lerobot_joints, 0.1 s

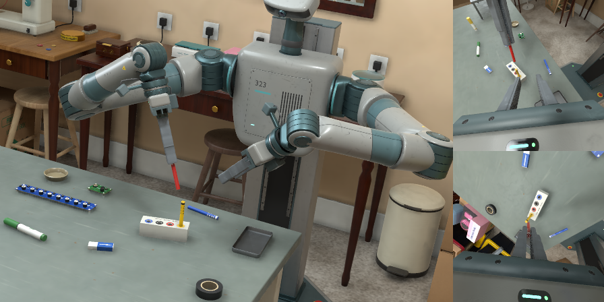R joints 76 41 -47 116 94 -102 134, 553 -152 209, 12 37 -92, -86 -42 -28, 9. L joints 91 35 -80 98 -54 70 -50, 558 10 205, -24 -66 -71, -94 34 0, 40. Torso joints 560. Camera 2142 476 931, -89 -27 -37, -33 94 11
{"right_j1.pos": 75.9, "right_j2.pos": 40.6, "right_j3.pos": -46.8, "right_j4.pos": 116.3, "right_j5.pos": 94.4, "right_j6.pos": -102.0, "right_j7.pos": 134.2, "right_grip.pos": 7, "left_j1.pos": 91.1, "left_j2.pos": 35.4, "left_j3.pos": -80.0, "left_j4.pos": 98.2, "left_j5.pos": -54.1, "left_j6.pos": 69.6, "left_j7.pos": -50.0, "left_grip.pos": 31, "t1.pos": 560.4}

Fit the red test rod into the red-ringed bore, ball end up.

{"right_j1.pos": 83.8, "right_j2.pos": 36.0, "right_j3.pos": -60.9, "right_j4.pos": 110.2, "right_j5.pos": 92.9, "right_j6.pos": -105.0, "right_j7.pos": 134.6, "right_grip.pos": 0, "left_j1.pos": 91.1, "left_j2.pos": 37.1, "left_j3.pos": -79.6, "left_j4.pos": 96.7, "left_j5.pos": -53.1, "left_j6.pos": 71.9, "left_j7.pos": -52.5, "left_grip.pos": 31, "t1.pos": 558.6}
